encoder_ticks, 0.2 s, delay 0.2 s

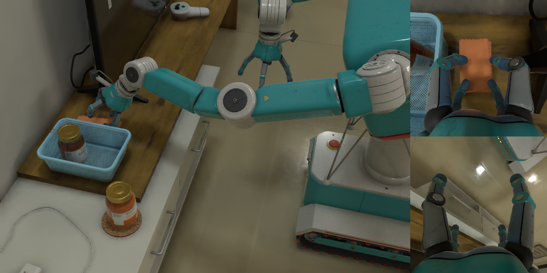R joints 95 22 -56 108 75 -111 10, 418 11 518, 0 0 -100, 0 100 0, 126, tips 0 -73 123, 72 0 123, 0 72 123, -72 0 123. L joints 93 29 -39 38 -142 57 -17, 843 232 460, 60 3 -80, 59 -69 42, 56, tips 0 34 123, 34 0 123, 0 -35 123, -35 0 123. Torso joints 20. Camera 289 1237 1440, 18 -70 -69, -97 -25 1
3134,2293,1408,3279,2896,790,2160,126,0,-73,123,72,0,123,0,72,123,-72,0,123,3102,2377,1607,2482,428,2700,1854,56,0,34,123,34,0,123,0,-35,123,-35,0,123,20

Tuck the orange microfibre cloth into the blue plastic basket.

3134,2293,1408,3279,2896,790,2160,126,0,-73,123,72,0,123,0,72,123,-72,0,123,3106,2373,1607,2468,432,2697,1846,56,0,35,123,34,0,123,0,-35,123,-34,0,123,20
